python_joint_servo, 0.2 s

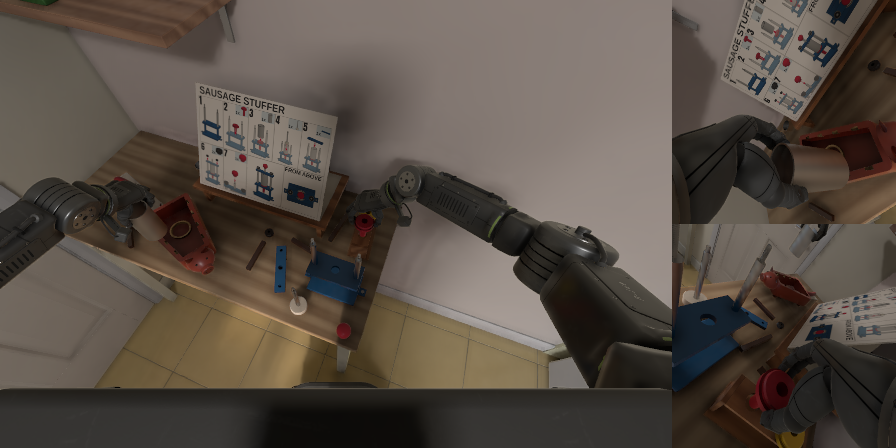R joints 50 26 -73 63 88 -47 -53, 548 -75 139, 0 -1 -100, 26 96 -1, 47, tips 13 10 104, 20 69 105, 5 69 105, -8 33 49, -18 33 45. L joints 7 70 -22 102 42 -46 6, 498 446 252, 10 35 -93, -95 31 2, 47, tips 13 -10 105, 21 -69 105, 5 -69 105, -9 -36 47, -19 -35 43. Torso joints 934. Base. Head 0 57. Camera 124 2 790, 54 0 -84, 0 -100 0
right.servo_j([0.878, 0.446, -1.267, 1.108, 1.541, -0.819, -0.928])
right.gripper.move(0.047)
right.move_thumb(0.013, 0.010, 0.104)
right.move_index(0.020, 0.069, 0.105)
right.move_middle(0.005, 0.069, 0.105)
right.move_ring(-0.008, 0.033, 0.049)
right.move_little(-0.018, 0.033, 0.045)
left.servo_j([0.117, 1.215, -0.379, 1.787, 0.730, -0.802, 0.102])
left.gripper.move(0.047)
left.move_thumb(0.013, -0.010, 0.105)
left.move_index(0.021, -0.069, 0.105)
left.move_middle(0.005, -0.069, 0.105)
left.move_ring(-0.009, -0.036, 0.047)
left.move_little(-0.019, -0.035, 0.043)
torso.move(0.934)
base.move(0.000, 0.000, 0.000)
head.move(0.001, 0.999)

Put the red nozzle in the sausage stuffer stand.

right.servo_j([0.883, 0.457, -1.267, 1.133, 1.538, -0.827, -0.910])
right.gripper.move(0.032)
right.move_thumb(0.014, 0.031, 0.101)
right.move_index(0.019, 0.059, 0.104)
right.move_middle(0.005, 0.058, 0.103)
right.move_ring(-0.008, 0.034, 0.048)
right.move_little(-0.018, 0.034, 0.044)
left.servo_j([0.117, 1.217, -0.378, 1.791, 0.730, -0.804, 0.105])
left.gripper.move(0.032)
left.move_thumb(0.014, -0.035, 0.100)
left.move_index(0.018, -0.055, 0.103)
left.move_middle(0.005, -0.056, 0.102)
left.move_little(-0.018, -0.035, 0.042)
